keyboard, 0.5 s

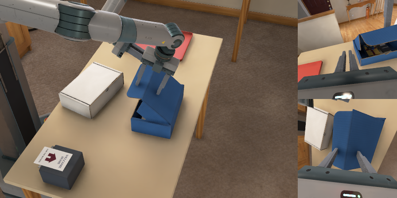R -9 930 1022, -30 95 8, 91 31 -26, 76. L 1 971 1231, 83 48 -27, -35 7 -93, 12. Base. Camera 1106, -1 70 71, 100 1 0

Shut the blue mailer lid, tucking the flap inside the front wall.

R> x1 L> d17 s6 i15 e23 j9 z62
